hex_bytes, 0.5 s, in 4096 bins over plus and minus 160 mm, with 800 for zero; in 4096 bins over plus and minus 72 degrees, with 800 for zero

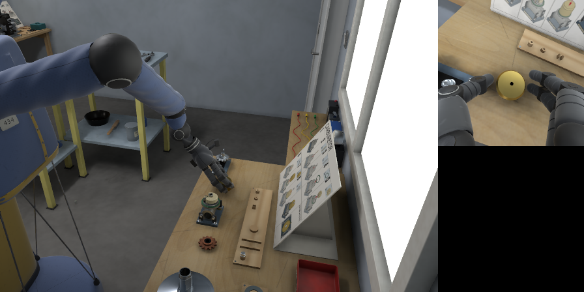R 44 781 1104, 64 76 -6, 8 -14 -99, 69, tips 0 -46 174, 15 45 176, -15 45 176. Base. Camera 810, 1 50 87, 100 -2 0

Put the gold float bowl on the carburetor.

800800800800800800A8880084B7918007A57778007A2777800800800
